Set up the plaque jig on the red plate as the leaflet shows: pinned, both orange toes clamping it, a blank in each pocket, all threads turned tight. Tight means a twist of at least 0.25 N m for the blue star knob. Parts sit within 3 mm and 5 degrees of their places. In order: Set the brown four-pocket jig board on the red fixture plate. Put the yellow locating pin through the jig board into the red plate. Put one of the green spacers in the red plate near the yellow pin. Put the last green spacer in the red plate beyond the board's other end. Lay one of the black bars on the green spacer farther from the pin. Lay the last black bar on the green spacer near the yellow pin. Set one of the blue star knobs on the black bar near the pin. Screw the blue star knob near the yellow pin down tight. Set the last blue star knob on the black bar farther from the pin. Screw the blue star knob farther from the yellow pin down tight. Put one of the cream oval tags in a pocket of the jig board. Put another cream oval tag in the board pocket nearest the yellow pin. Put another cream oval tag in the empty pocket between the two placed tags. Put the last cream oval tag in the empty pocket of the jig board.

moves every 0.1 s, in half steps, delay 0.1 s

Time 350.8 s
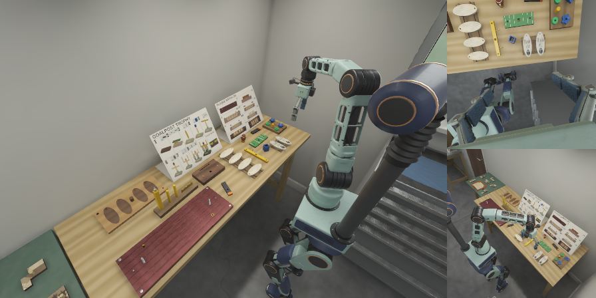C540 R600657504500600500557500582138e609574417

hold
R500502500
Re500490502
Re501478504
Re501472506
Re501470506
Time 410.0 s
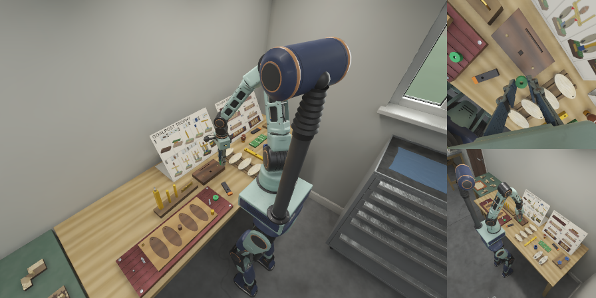C540 R491711464500600501463499593029e542570447

R426502389498498502500e446502483
R428502391e446506485
R428500391498498502500e442510482
R426500391498496502500e438512480
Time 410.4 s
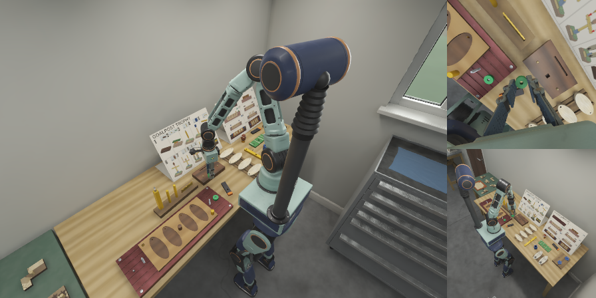C540 R475711439500600501462499592029e529570442

R428500391e434516479
R426500389e432520477
R428498389500498502500e433524473
R428498389500496502500e432528469
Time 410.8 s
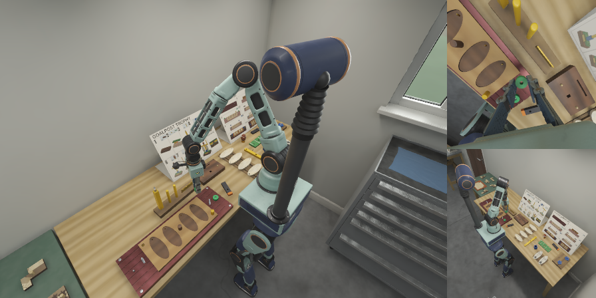C540 R459711414500600500460500592029e515573436

R428500391
R428500389498498502500
R428500389
R428498389498498502500
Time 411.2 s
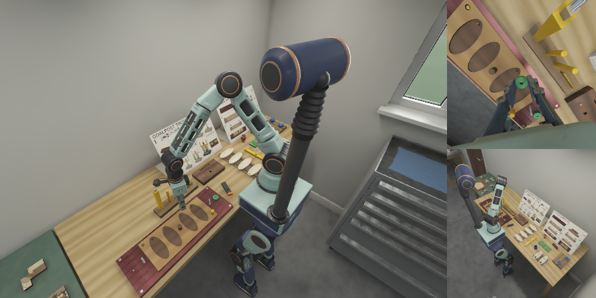C540 R444711390500600501458500591029e499580428

R428498391498496502500
R426498387
R426500389500498502500
R428500391500498502500e446562434
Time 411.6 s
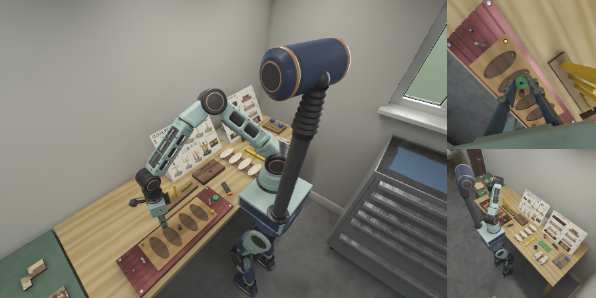C540 R428711365501600500457500590029e485590416

R428500389498498502500e451568431
R426502387e456576419
R430508392499496504500e463582412
R442528409
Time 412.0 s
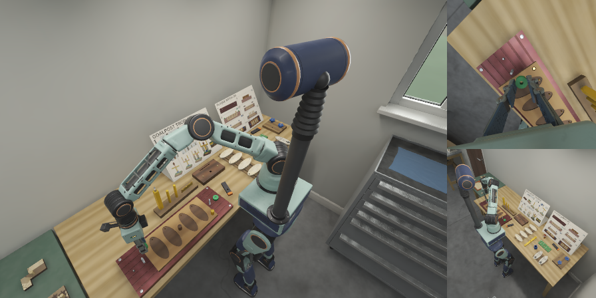C540 R413711341502600500456501590029e474606399

R453548431
R471554462
R488544486
R496522499
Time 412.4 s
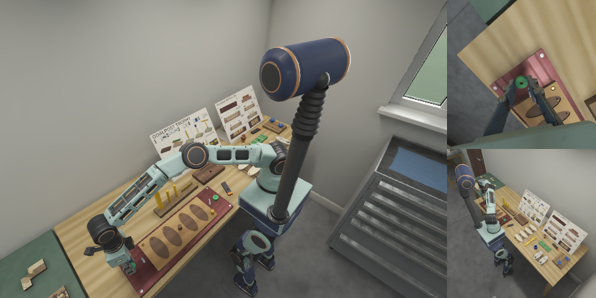C540 R405721328501600501454500589029e469624384

hold
hold
R500500502
hold
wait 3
